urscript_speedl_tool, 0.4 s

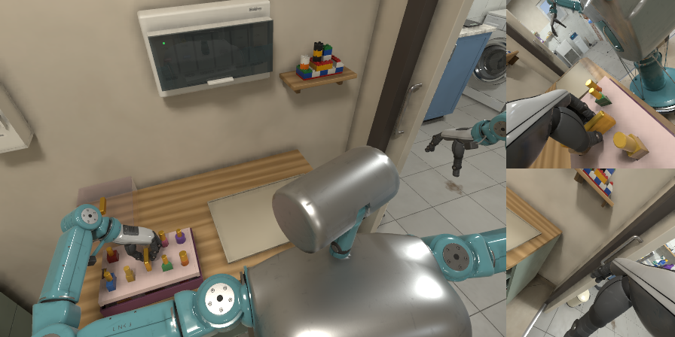R 555 571 662, 0 100 0, -19 0 98, 96, tips 15 -12 123, 21 106 124, 4 106 125. L -332 734 452, -1 100 -2, -92 -2 -39, 9, tips 15 -33 124, 23 -56 126, 6 -58 125. Base. Camera 826, -2 66 75, 100 3 0

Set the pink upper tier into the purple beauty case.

speedl(in_tool([0.000, 0.000, 0.000, 0.00, 0.00, 0.00]), a=5) # right
rq_move(0) # right
set_thumb([0.000, 0.000, 0.000]) # right
set_index([0.000, 0.000, 0.000]) # right
set_middle([0.000, 0.000, 0.000]) # right
speedl(in_tool([-0.001, -0.002, 0.009, 0.03, -0.05, 0.00]), a=5) # left
rq_move(255) # left
set_thumb([0.000, 0.000, 0.000]) # left
set_index([0.000, 0.000, 0.000]) # left
set_middle([0.000, 0.000, 0.000]) # left
set_base([0.000, 0.000, 0.000])
